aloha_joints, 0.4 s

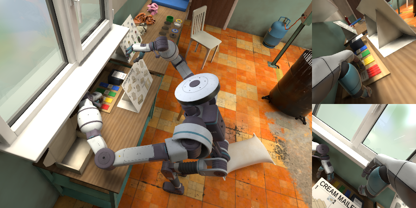R joints 91 61 -11 133 63 -91 38, 641 -298 395, 41 7 -91, 89 16 42, 31, tips 22 32 153, 30 84 155, 6 84 155. L joints 110 26 -70 81 98 -67 -39, 813 -53 62, -1 -6 -100, -5 100 -6, 67, tips 21 -14 153, 30 -101 155, 5 -102 155. Torso joints 271. Base. Camera 270 814 1328, 7 -64 -77, -95 -27 13
[1.911, 0.460, -1.230, 1.417, 1.712, -1.172, -0.689, 0.56, 0.021, -0.014, 0.153, 0.030, -0.101, 0.155, 0.005, -0.102, 0.155, 1.581, 1.068, -0.188, 2.329, 1.101, -1.584, 0.658, 0.26, 0.022, 0.032, 0.153, 0.030, 0.084, 0.155, 0.006, 0.084, 0.155, 0.271, 0.000, 0.000, 0.000]

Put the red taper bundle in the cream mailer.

[1.937, 0.390, -1.241, 1.318, 1.710, -1.220, -0.747, 0.57, 0.022, -0.015, 0.153, 0.030, -0.101, 0.155, 0.005, -0.103, 0.155, 1.578, 1.069, -0.185, 2.329, 1.102, -1.581, 0.657, 0.26, 0.022, 0.032, 0.153, 0.030, 0.084, 0.155, 0.006, 0.084, 0.154, 0.271, 0.000, 0.000, 0.000]
